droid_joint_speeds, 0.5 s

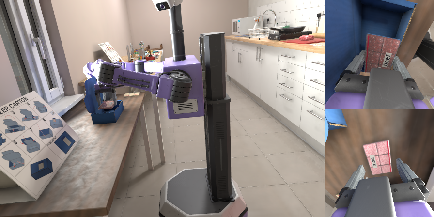R joints 92 40 95 59 -53 -117 -35, 636 -336 56, 0 0 -100, 100 5 0, 94. L joints 108 -2 80 70 -36 -105 13, 485 -98 90, -1 0 -100, -100 0 1, 81. Torso joints 530. Base. Camera 65 1115 453, 8 -94 -33, -99 -4 -12

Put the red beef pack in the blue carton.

[0.00, 0.00, 0.00, 0.00, 0.00, 0.00, 0.00, 0.00, -0.01, -0.07, 0.00, -0.08, 0.00, -0.01, -0.02, 0.20, 0.000, 0.000, 0.000, 0.000]
